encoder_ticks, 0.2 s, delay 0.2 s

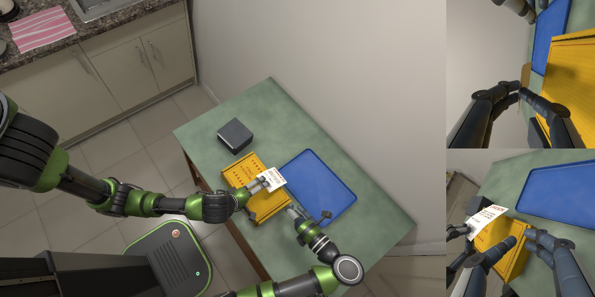R joints 15 19 86 79 -111 66, 605 -155 1012, 32 62 -71, 48 -76 -44, 12, tips 0 -15 145, 12 14 146, -12 14 146. L joints -41 1 112 -23 -86 38, 565 -24 1029, 97 1 -26, -26 0 -97, 0, tips 0 5 144, 12 -7 146, -12 -7 146. Torso joints 688. Base. Camera 308 -145 1830, 24 35 -90, 84 -55 1
2213,2268,3023,2949,784,2800,12,0,-15,145,12,14,146,-12,14,146,1582,2063,3318,1790,1075,2480,0,0,5,144,12,-7,146,-12,-7,146,688,0,0,2048

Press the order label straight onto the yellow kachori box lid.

2169,2292,2983,2936,785,2847,12,0,-15,145,12,14,146,-12,14,147,1525,2059,3305,1769,1073,2527,0,0,-8,137,12,3,141,-12,4,141,688,0,0,2048
